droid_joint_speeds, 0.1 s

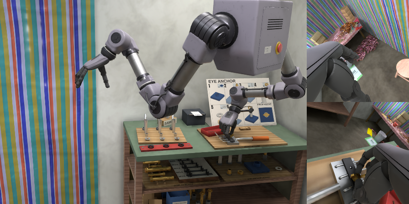R joints -23 34 104 69 -76 -90, 237 -338 35, -1 0 -100, 1 100 0, 2, tips 13 34 106, 22 58 108, 5 44 67, -11 41 59, -27 38 54. L joints 26 2 115 -26 -109 32, 507 352 382, 5 0 -100, -68 -73 -3, 96, tips 15 12 123, 26 -105 124, 5 -106 125, -16 -106 122, -40 -102 103. Torso joints 767. Base. Camera -596 1169 704, 65 -70 -28, -73 -69 3

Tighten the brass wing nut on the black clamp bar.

[-0.62, 0.02, 0.36, -0.48, 1.51, 1.79, 1.00, 0.000, 0.000, 0.000, 0.000, 0.000, 0.000, 0.000, 0.000, -0.014, -0.001, 0.006, -0.011, -0.001, 0.006, -0.010, 0.01, 0.00, 0.00, 0.00, 0.00, 0.00, 0.00, 0.000, 0.000, 0.000, 0.000, 0.000, 0.000, 0.000, 0.000, 0.000, 0.000, 0.000, 0.000, 0.000, 0.000, 0.000, -0.001, 0.000, 0.000, 0.00]
